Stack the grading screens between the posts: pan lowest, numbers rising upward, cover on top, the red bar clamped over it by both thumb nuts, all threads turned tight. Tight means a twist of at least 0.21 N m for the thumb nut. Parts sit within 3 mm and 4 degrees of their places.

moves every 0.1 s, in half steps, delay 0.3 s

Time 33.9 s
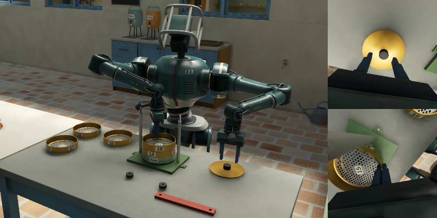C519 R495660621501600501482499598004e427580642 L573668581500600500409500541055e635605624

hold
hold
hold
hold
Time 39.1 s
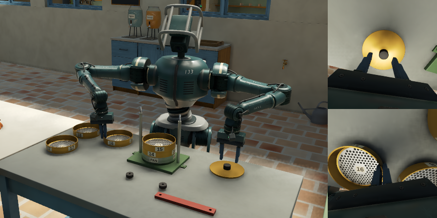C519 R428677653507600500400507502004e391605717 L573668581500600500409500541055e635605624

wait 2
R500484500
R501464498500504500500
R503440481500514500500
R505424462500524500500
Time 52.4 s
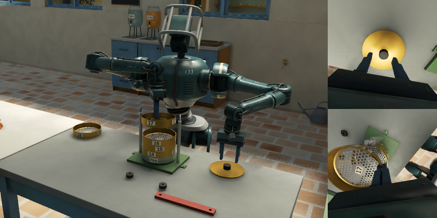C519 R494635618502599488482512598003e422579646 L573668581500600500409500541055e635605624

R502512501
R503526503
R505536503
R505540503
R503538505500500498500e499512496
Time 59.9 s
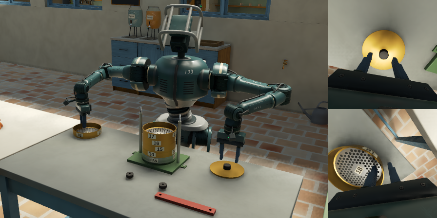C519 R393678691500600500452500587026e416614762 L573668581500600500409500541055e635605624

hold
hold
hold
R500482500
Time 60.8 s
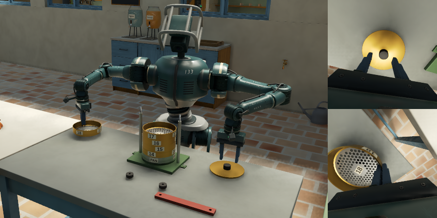C519 R394673690500600501452499588003e416614762 L573668581500600500409500541055e635605624

R555428431500506498500e442488434
R559434430500506498500e441486426
R561434429498506499500
R563436431498506499500
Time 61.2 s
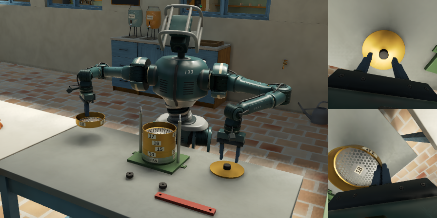C519 R404655678500600500456500590003e406613751 L573668581500600500409500541055e635605624

R561434431498506499500
R562434433498506499500
R564430435496506499500
R565430437496506499500
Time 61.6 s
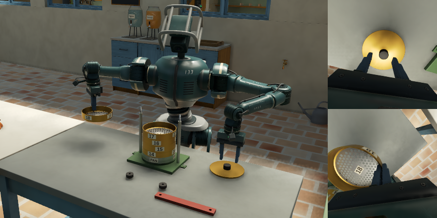C519 R415643665500600500459500591003e397609737 L573668581500600500409500541055e635605624

R567432438496508499500e491446395
R570434440498508499500e499444395
R574438441496506499500e511440396
R578446440496504499500
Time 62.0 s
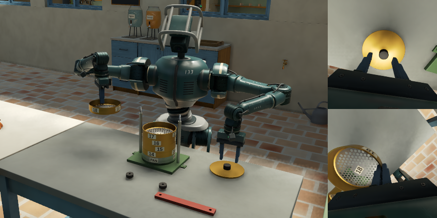C519 R428629651500600498464502593003e390600714 L573668581500600500409500541055e635605624

R582452439495506497500
R586458438495506497500
R588466439495506497500
R592474440496506499500
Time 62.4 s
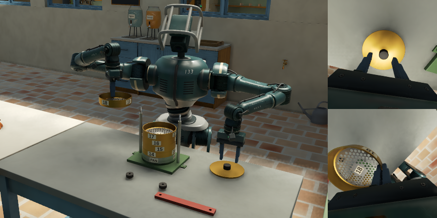C519 R444617638500600496468503595003e392588692 L573668581500600500409500541055e635605624

R595482442496506499500
R598488445495506497500e564462425
R600498453493506498500e566468432
R602512461493506498500e567476436
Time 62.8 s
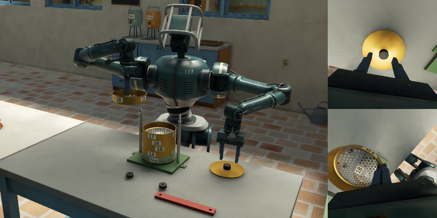C519 R463610626501600495473505596003e402578671 L573668581500600500409500541055e635605624

R596536478493506498500e557490447
R582556496495506497500
R554568509495504497500
R530570511495504497500
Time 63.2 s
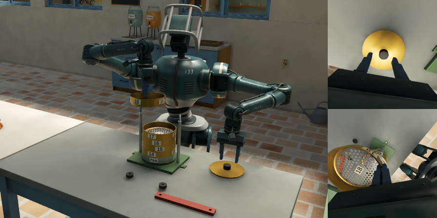C519 R486613616501600491478509597003e419571653 L573668581500600500409500541055e635605624

R512554505
R502532501498502499500
R500512500
hold
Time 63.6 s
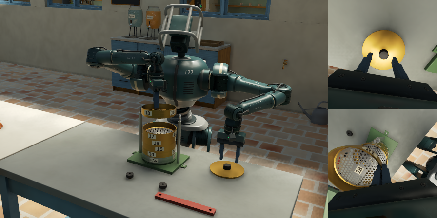C519 R494625618502599489481511597003e422573649 L573668581500600500409500541055e635605624

hold
R500512502 L497514505
R503524503 L494528510
R505536503 L496538507
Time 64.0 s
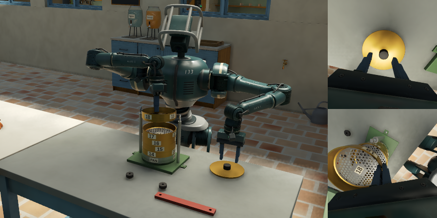C519 R494628618502599489481512598003e422575648 L573668581500600500409500541055e635605624

R505540503 L497538503498500500500
R503536503 L500532500
R501526504498500499500 L500522500500502500460
R498514509 L500510500500500500460
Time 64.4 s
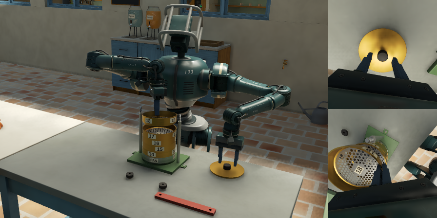C519 R495634618502599489481512598003e422577647 L572674583500600500409500541055e635607623

R497506513500500500500 L500504500500500500460
R499500511506500501500 L500500502500500500460
R501498504513500503500 L500500500500500500467
R500498500515500502500
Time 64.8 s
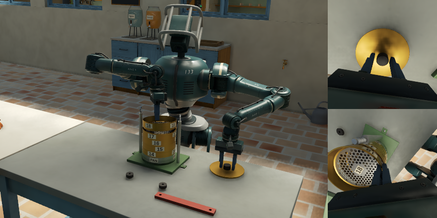C519 R495639620503599488481512597003e421580646 L572678583500600500409500541038e634608623

R501500498513500503500 L500500500
R501500496507500502500e511496493
R501502494504500501525e507494496
hold
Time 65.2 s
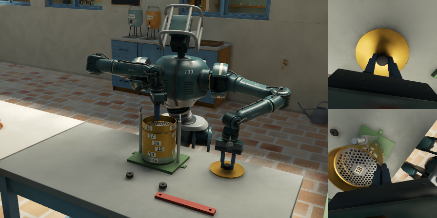C519 R495639621501600499481501598003e423581644 L572678583500600500409500541031e634608623

hold
hold
hold
hold
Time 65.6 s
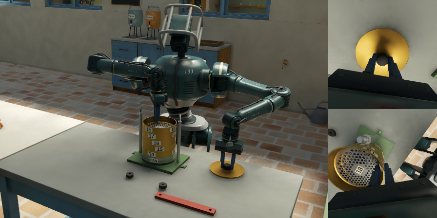C519 R495639620500600501481499598017e424580644 L572678583500600500409500541031e634608623

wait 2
R500484500 L500482500
R500464500500498500500 L498462500
R494438501500490500500 L490432500
R483422504500482500500 L482410502
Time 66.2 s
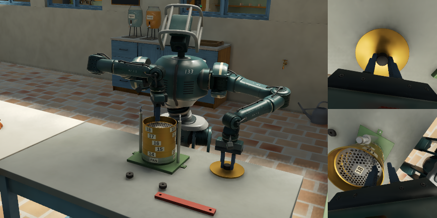C519 R495639620501600501481499598028e424580644 L572678583500600500409500541031e634608623

R458420504500472500500 L470394505
R435430504500466500500 L464390505500500502500
R416446502500462500500 L458392506e476458479
R406464503500462502500 L456394507498500500500e472452478
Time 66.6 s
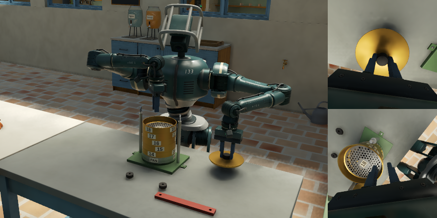C519 R492626620501600500473500596028e423576646 L570663583500600500409500541031e634605623

R398482503500462502500 L452394506498500500500
R395496501500462502500e442526558 L450394506
R397508499500462502500e446528559 L444398508499500502500
R397516501500462502500e452534557 L438404509
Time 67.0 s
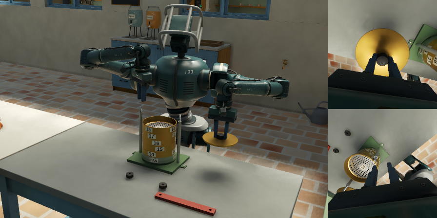C519 R475615621501600500448500585028e413577656 L561640585500600499409500541031e630597619

R397518501500462500500e457538558 L430414509497500503500
R397518499500460500500e462532557 L418422512e428444476
R399522498500460502500 L407438517496500501500e423440482
R403530501500462502500 L398454519e415448482
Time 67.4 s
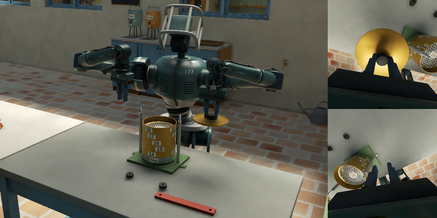C519 R453617621500600500427500568028e402583668 L549620586499600498409500541031e620587613

R420538501500466500500 L392472521497500503500e411462483
R440544498500470500500 L388484521497500503500e410472485
R465538498500480502500 L388494523495500503500e406480488
R485526499499488502500 L390502523495500503500e407486492
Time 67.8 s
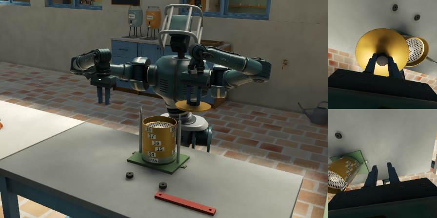C519 R432623621500600500411500545028e395590680 L530608590498600495409500541031e604576609

R496512501 L399518523495502503500e417494496
L410536520497502503500e429504497
L437556513497500503500
L465566507497500503500
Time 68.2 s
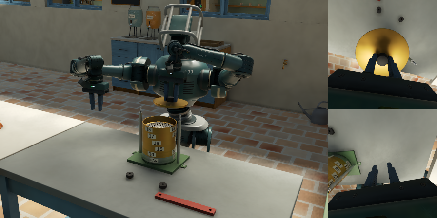C519 R426630621500600500406500533028e393594685 L506607595496600492409500541031e584571606

L486552503497500503500
R502500500 L496532501
L500512500
hold
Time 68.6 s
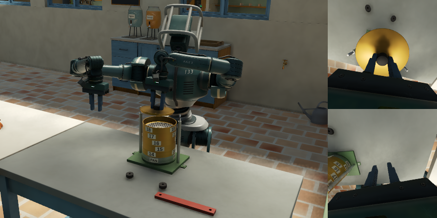C519 R425630621500600500406500533028e392594685 L495619598495599490409499541031e573574605

hold
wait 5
L507510511
L514522521
L516530525
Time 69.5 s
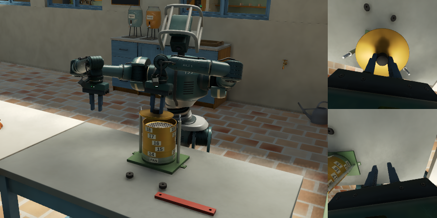C519 R426630621500600500406500533028e392594685 L495622598494599489409499541031e573576604

L513530519500500498500
L510526516
L507518513
L504512509504500499500
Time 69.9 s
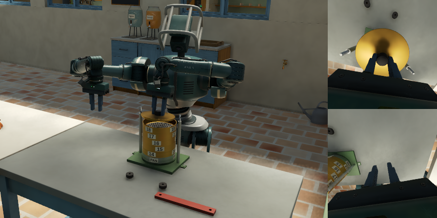C519 R426630621500600500406500533028e392594685 L497626602494599489409499541031e576578603

L504508507509500496500
L501510504515500492500
L498510500516500490500
L497508497
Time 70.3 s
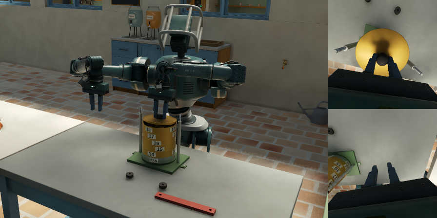C519 R426630621500600500406500533028e392594685 L499630604495599490409500541031e577579603

L497506497504500499520
L499502496
L500500498500500500500
hold
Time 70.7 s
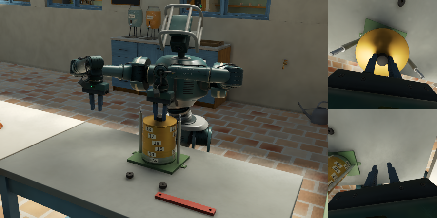C519 R426630621500600500406500533028e392594685 L498632604501600499409501541031e574581602

hold
hold
L500490500e501488504
L500476500
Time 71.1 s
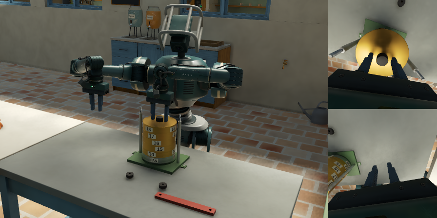C519 R426630621500600500406500533028e392594685 L498632603501600499409501541051e574581602

L500458500
L500448502
L500446502
L500452500
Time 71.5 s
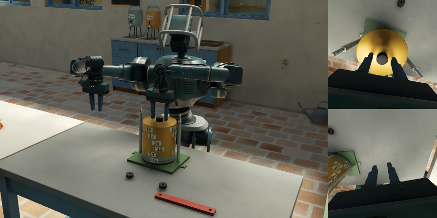C519 R426630621500600500406500533028e392594685 L498630603501600499409501541051e574579603

L500468500
L500482500
L500494500
hold
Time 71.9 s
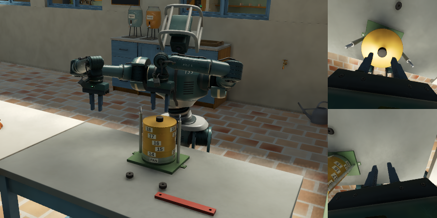C519 R426630621500600500406500533028e392594685 L498620604500600499409501541051e573575604

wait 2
B500500499
B503505491
B510512477
B518520462
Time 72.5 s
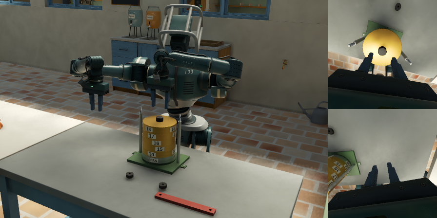C519 R426630621500600500406500533028e392594685 L498617604501600499409501541051e573574605

B525526451
B528529445
B528529444
B525526449
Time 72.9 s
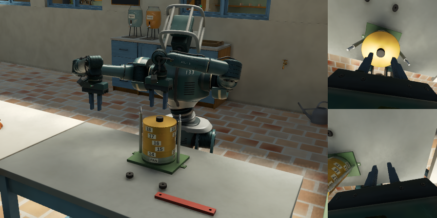C519 R424630623500600499408500538028e395594688 L496617601501600499411501546051e570574598

B519521460
B512513475
hold
hold
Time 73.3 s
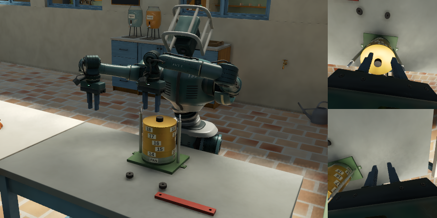C519 R421630625500600500415500552028e403594695 L489618592501600499420501560051e561574578

hold
hold
hold
hold
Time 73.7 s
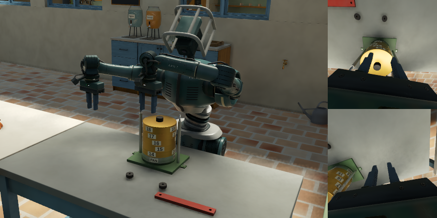C519 R420630626500600500417500556028e405594697 L486617590501600499422501563051e558574572

hold
R511506487500490500527 L509508484500508500500
R523514471500478500500 L519518464500516500500
R538526449500462500500 L533530439500528500500
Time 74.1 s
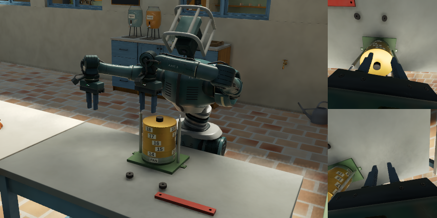C519 R420630626500600500417500556028e405594697 L486617591500600499422501563051e558574573

R550534434500448500500 L540540423500536500500
R557540425500440500500 L548546412500542500500
R561544423500438500500 L549550407500544500500
R561544421500438500500e523508412 L549550407500544500500e553534485
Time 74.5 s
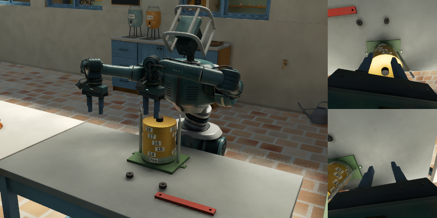C519 R426634619500600500408500538054e405594691 L491622582500600499433501574051e563578570

R563544420500438500500e529508411 L549550407499546498500e549530489
R561544421500436500500e534512413 L550548409497546499500e543530490
R562544422500436500500e540516414 L550550409497546499500e539532492
R561544421498436501500e546518418 L549550407500544500500e534530495
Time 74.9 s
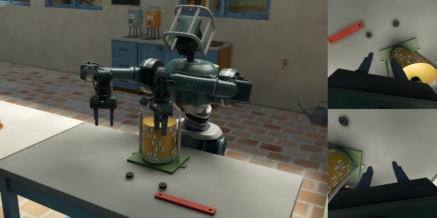C519 R438643602500600500400500494055e408596673 L500632563500600500459500591051e574586565

R561544421498438501500e551520417 L549550407500544500500e526526497
R561544421500438500500e558520423 L547548408500546500500
R561542421500436500500e564518426 L547550408498546501500
R560544419499436498500 L547550408497546499500
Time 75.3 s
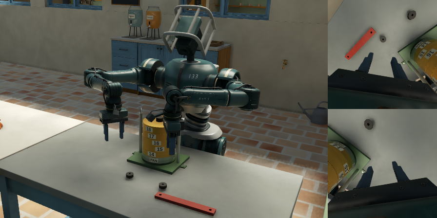C519 R453653584500600500416500445055e419601650 L512644541500600500494500600051e584594563

R556546424497440499500 L545552411497544499500
R542554443497446499500 L535560431500540500500
R525558463498454501500 L522564456500536500500
R511546483500470500500 L509552479497526499500
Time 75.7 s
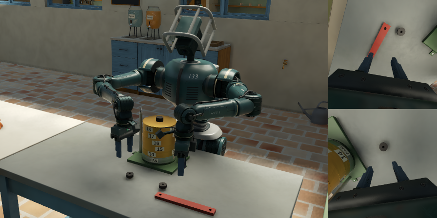C519 R464661569500600501444501417055e430604638 L520653524500600500523500597051e585598563

R503528494500482500500 L502532492497514499500
R499512498 L501514497498506501500
hold
L500500500
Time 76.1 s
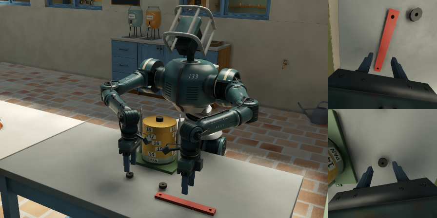C519 R469672562500600501471501404055e440610631 L524665515500600500544500590051e583605563

hold
R500502500 L498502501
R498512501 L499512503
R496526502 L497526504
R496534502 L498538505
